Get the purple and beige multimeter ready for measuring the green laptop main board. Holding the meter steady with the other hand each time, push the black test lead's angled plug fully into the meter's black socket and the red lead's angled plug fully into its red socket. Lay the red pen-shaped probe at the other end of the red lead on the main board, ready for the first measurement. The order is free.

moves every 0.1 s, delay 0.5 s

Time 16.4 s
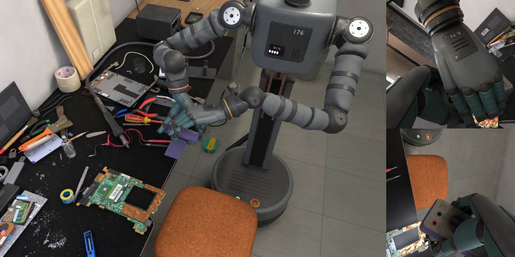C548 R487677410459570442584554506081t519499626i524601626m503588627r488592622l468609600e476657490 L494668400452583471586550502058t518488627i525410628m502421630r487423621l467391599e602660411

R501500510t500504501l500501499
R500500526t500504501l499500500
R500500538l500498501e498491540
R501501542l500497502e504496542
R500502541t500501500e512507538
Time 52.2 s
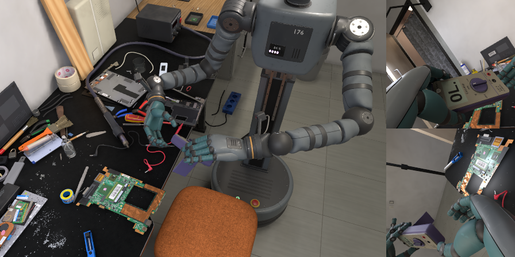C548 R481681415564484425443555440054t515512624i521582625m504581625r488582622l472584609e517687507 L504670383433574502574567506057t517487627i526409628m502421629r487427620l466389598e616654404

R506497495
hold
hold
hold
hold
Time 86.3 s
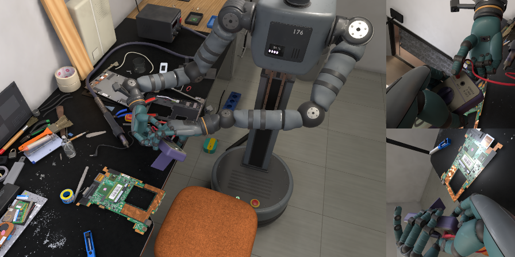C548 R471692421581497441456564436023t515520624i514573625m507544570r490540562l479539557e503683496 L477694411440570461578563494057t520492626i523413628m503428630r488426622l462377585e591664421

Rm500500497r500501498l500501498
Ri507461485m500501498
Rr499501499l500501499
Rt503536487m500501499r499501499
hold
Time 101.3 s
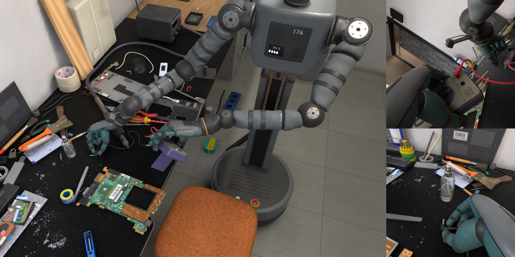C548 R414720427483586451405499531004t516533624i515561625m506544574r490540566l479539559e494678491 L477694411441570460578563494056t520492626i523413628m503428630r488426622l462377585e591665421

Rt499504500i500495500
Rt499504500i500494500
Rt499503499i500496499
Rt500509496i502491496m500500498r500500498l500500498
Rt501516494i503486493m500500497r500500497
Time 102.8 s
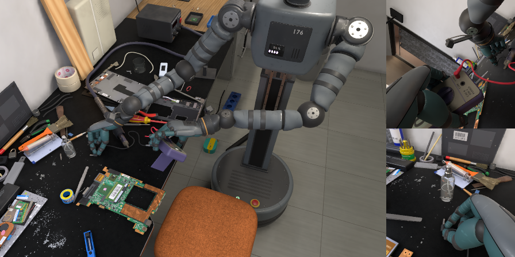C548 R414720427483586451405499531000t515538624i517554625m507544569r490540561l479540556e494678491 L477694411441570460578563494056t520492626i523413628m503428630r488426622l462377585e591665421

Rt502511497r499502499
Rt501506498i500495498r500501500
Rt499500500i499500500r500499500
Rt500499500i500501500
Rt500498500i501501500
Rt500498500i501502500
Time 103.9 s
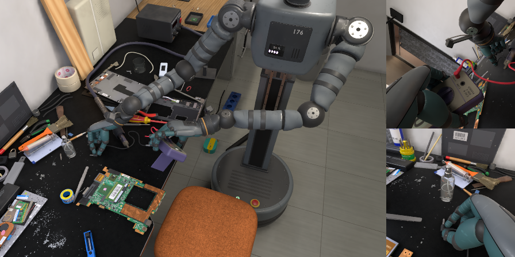C548 R414720427483586451405499531000t516536624i517556626m507544566r490540559l478541553e494678491 L477694411441570460578563494056t520492626i523413628m503428630r488426622l462377585e591665421

R502500502
hold
R501501502
hold
hold
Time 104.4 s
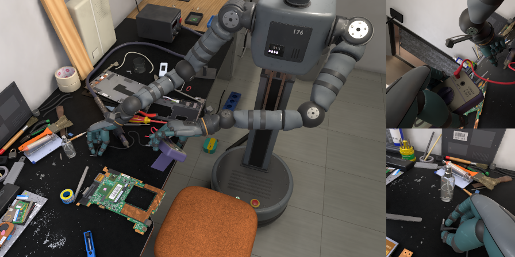C548 R414720427483586451405499531004t516533624i518559626m507544566r490540559l478541553e494678491 L477694411441570460578563494056t520492626i523413628m503428630r488426622l462377585e591665421

Rt498500500
hold
hold
Rt498504500i499495500m500500509r500500507l500498506
hold
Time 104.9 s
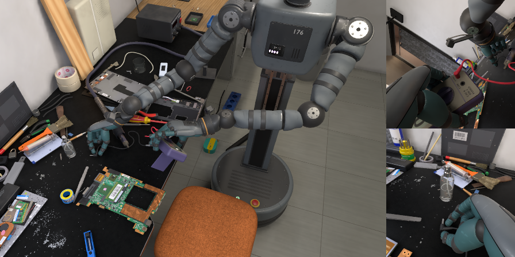C548 R415720427483585451405499531005t517532624i517559626m507544566r490540559l478541553e494678491 L477694411441570460578563494056t520492626i523413628m503428630r488426622l462377585e591665421

Ri499494500
Rt498505500i500495499
Rt499503500i500499500
Rt499507498i501493498m500500499
Rt500514495i502487495m500500497r500500497l501501498
Rt500518493i503481492
Ri503483492m500500497r500500497l501501497
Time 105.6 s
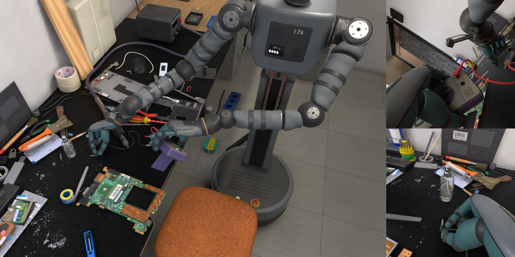C548 R415720427483585451405499531001t516533625i516554626m507544574r490540565l478539559e494678491 L477694411441570460578563494056t520492626i523413628m503428630r488426622l462377585e591665421

Rt500518494i502484493m500500497r500500497
Rt500511497i498490496m500500497l500500498
Rt500507498i498494498m500500497r500501497l500500498
hold
Rr499501500
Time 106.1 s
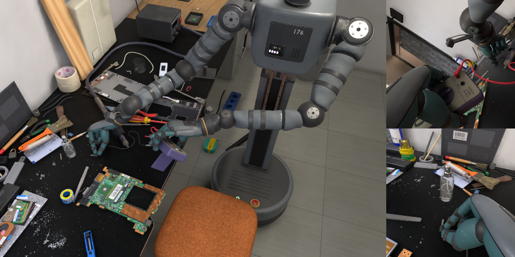C548 R414720427483585451405499531000t517536624i520551626m507544572r490540563l479540557e494678491 L477694411441570460578563494056t520492626i523413628m503428630r488426622l462377585e590665421

hold
hold
Rt500504499i500496499
Rt500500501i500500499r501500499
Rt500499500i500501500
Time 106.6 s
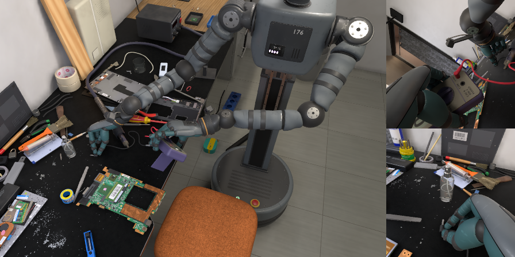C548 R414720427482585451405499531000t516536624i516552626m507544568r490541559l479540554e494678491 L477694411441570460578563494056t520492626i523413628m503428630r488426622l462377585e591665421

Rt500498500i500501500
Rt500497500i500501500
Rt500496500i500502500
Rt499494500i499508499m500500503r499500502l500500502
Rt498493500i499508499m500500504r499500503l500499502
Ri499508499m500500505r499500504l500498503
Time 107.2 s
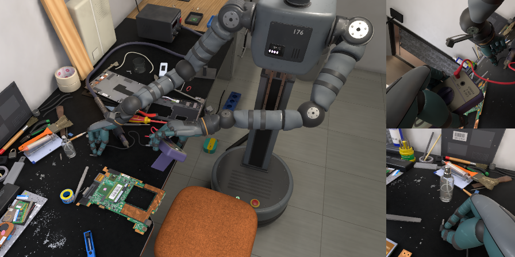C548 R414720427482585451405499532000t516535625i516554626m507544568r491541560l479540554e494678491 L477694411441570460578563494056t520492626i523413628m503428630r488426622l462377585e591665421

Rt497494500i499502500m500499503l501499503
R502500501500500498500t497495501i500499501m500500502r500500502
R502500501498500494500r500500502
R502500501497500492500t498503501r500499502l500501501
R502501501497500491500t501509499i501493498
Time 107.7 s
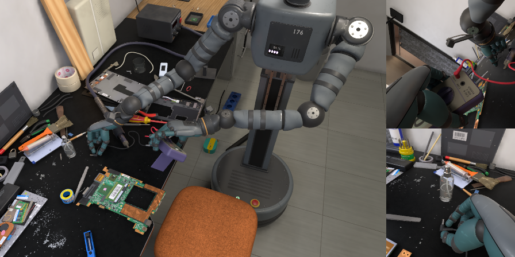C548 R414720427482586451405499532005t517532624i516560625m507544570r490541561l479540556e494678491 L477694411441570460578563494056t520492626i523413628m503428630r488426622l462377585e591665421

R502501501498500493500t502516496i502486495m500500497r500500498l500501498
R502501501499500496500t501502500i499500500m500500501r500500501l500500501
Ri499506502r500500501
Rt500499500i499503501m499500502l500500501
Rt500507498i500497499m500500498r500500498l500500498
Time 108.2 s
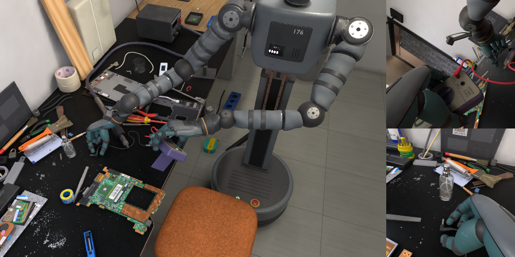C548 R414719427488585449405506532011t514527625i516562626m507544574r490541565l479539559e493677491 L477694411441570460578563494056t520492626i523413628m503428630r488426622l462377585e591665421

R501500501t500499500i499505501m499500500r501500500l501500500
Rt500499501i500503502m500500501r500500501
Rt500504499i500498500m500500501r500500501
Rt501512496i501491497m500500497r500500497l500500498
Rt501517494i502486494
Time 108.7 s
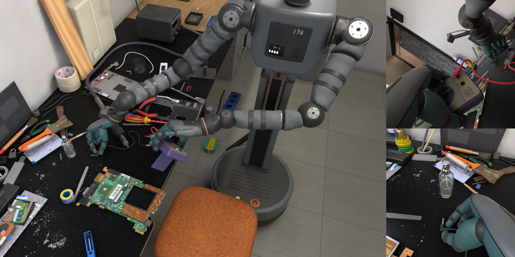C548 R415720427494585448406513531002t515534624i516557624m506544574r490540566l478539560e492676491 L477694411441570460578563494056t520492626i523413628m503428630r488426622l462377585e591665421

Rt502515495m500500497r500500497l501500497
Rm500500497r500500497l501501497
Rm500500497r500500497
Rt502511496i502490496m500500497r500500497l500500498
Rt501506498i501495498m500500497r500500497l500500498
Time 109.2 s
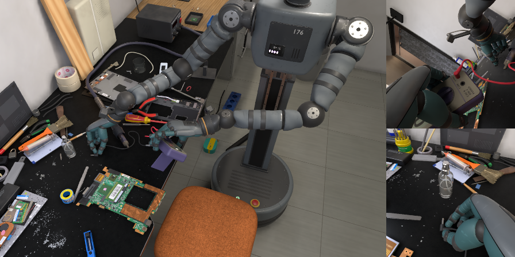C548 R415720427494585448406513531000t515537623i516555624m506544573r490540565l479539559e492676491 L477694411441570460578563494056t520492626i523413628m503428630r488426622l462377585e591665421

Rt501508498i501493498m500500497l500500498
Rt501510497i501491497m500500497r500501498l500501498
Rt501512496i501489496m500500497
Rt501513495i502488495m500500497r499501498l500501499
R502497500t502514495i503487495m500501498r499501499l500501499
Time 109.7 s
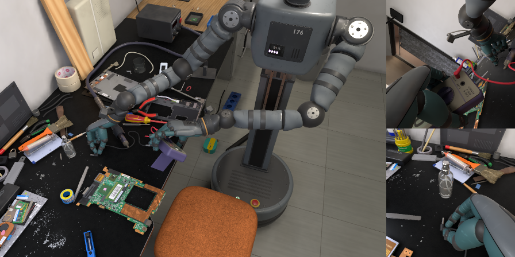C548 R415720427494585448406513531000t515538623i516554624m506544569r490540560l479540555e492676491 L477694411441570460578563494056t520492626i523413628m503428630r488426622l462377585e591665421

R502494500t502515495
R502488500t502512496i502489495r500501499
R504482499t501506498i499494497r500501499e495496503
R505484499t501504499i499495498r500502499e496496502
R503492500r500501500
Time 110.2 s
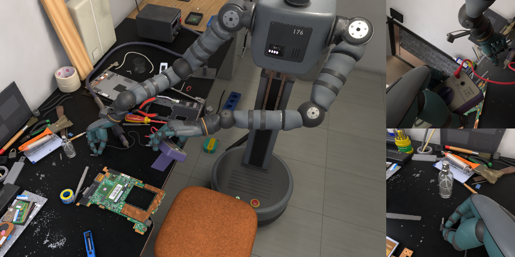C548 R415720427494585448406513531000t515538623i516554624m506544564r490541557l479541552e492676491 L477694411441570460578563494056t520492626i523413628m503428630r488426622l462377585e591665421

Ri501495499
Rt502506498
hold
hold
hold
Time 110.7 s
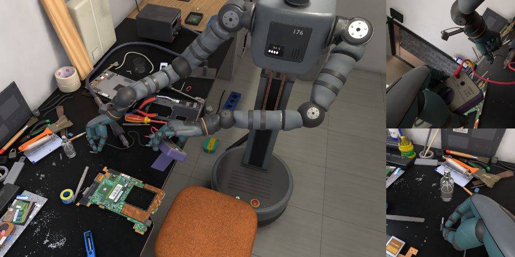C548 R416714427494585448406513531000t515538624i517555624m506545563r490542556l478542551e491675492 L477694411441570460578563494056t520492626i523413628m503428630r488426622l462377585e591665421

hold
Rm500499501r500500501l500500501
Rt500505499i500495498
Rm500500502
Rm500500501
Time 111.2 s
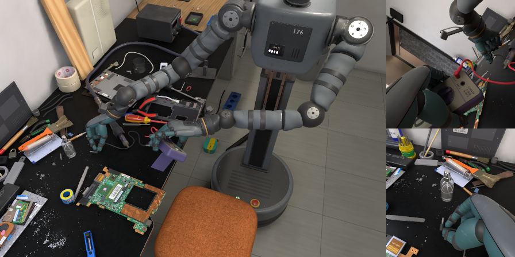C548 R416714427494585448406513531000t516538624i517555625m506545563r490543556l478542551e491675492 L477694411441570460578563494056t520492626i523413628m503428630r488426622l462377585e591664421

R501500501
R500506502
R499512502
R499513502
R500510502
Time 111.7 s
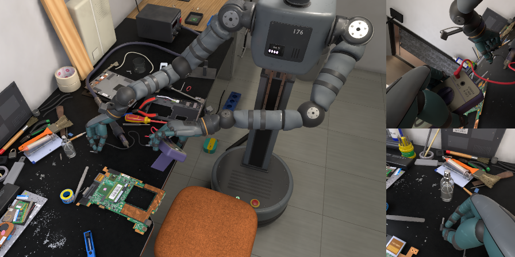C548 R416714427494585448406513531000t515537624i516555625m506545564r490543557l478542552e491675492 L477694411441570460578563494056t520492626i523413628m503428630r488426622l462377585e591664421

hold
R501501501
hold
hold
Rt501505499i501496499
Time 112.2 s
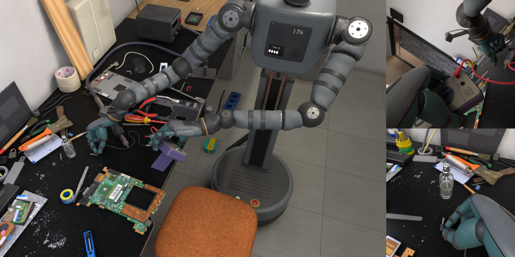C548 R415719427494585448406513531000t515537624i516555625m506544565r490543557l478542552e491675492 L477694411441570460578563494056t520492626i523413628m503428630r488426622l462377585e591664421

Rt500502500i500499500
Rt500499500i500501500
Rt500498500i500501500
Rt500498500i500502500
Rt500498500i499503500
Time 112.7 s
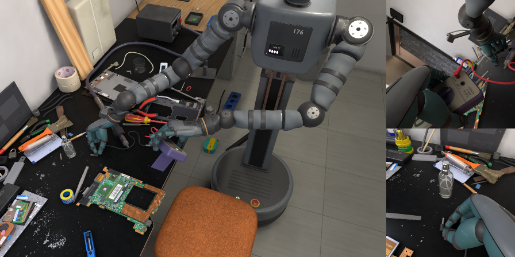C548 R415720427494585448406513531000t515537624i516555625m506544565r490543557l478542552e491675491 L477694411441570460578563494056t520492626i523413628m503428630r488426622l462377585e591664421

hold
Ri499503500
hold
R501499501500500502500i499503501
R502500502501500503500i499503501
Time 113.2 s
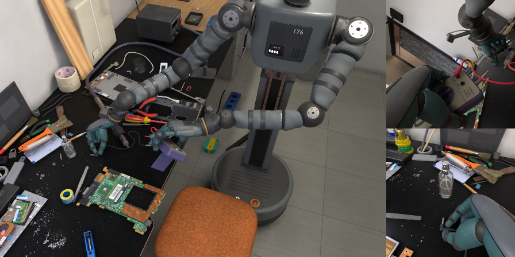C548 R415720427494585448406513531000t515535625i517556625m506544565r490543557l478542552e491675491 L477694411441570460578563494056t520492626i523413628m503428630r488426622l462377585e591664421

R502500502502500504500i499503501
R503500502502500504500
R502500502501500503500
R502500501
hold
